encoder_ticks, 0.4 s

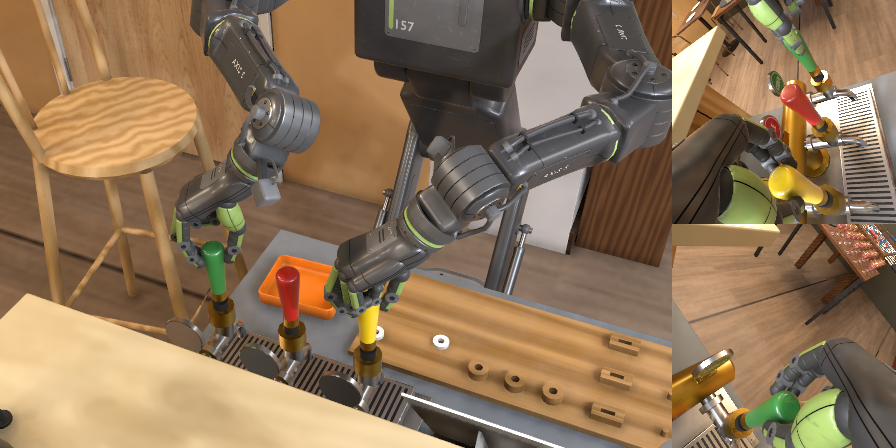R joints 98 4 -100 53 68 -101 111, 628 -107 252, 0 0 -100, 42 -91 0, 22, tips 16 28 124, 24 65 125, 6 66 126, -10 40 62, -21 39 56. L joints 90 27 -85 58 110 -64 -38, 627 112 251, -1 -1 -100, -43 90 0, 22, tips 15 -28 123, 24 -66 125, 6 -65 124, -10 -40 63, -21 -39 57. Torso joints 425. Base. Camera 1284 384 985, -69 -33 -65, -42 91 -2
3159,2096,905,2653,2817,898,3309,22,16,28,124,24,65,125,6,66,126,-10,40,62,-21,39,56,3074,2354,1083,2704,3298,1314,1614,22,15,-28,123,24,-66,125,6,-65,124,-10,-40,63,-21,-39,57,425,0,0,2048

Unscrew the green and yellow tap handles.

3161,2101,906,2661,2817,897,3311,7,17,51,117,23,55,123,5,53,122,-10,41,57,-21,40,52,3076,2354,1083,2708,3296,1315,1619,8,17,-48,117,23,-55,122,6,-57,121,-10,-40,59,-21,-39,54,425,0,0,2048
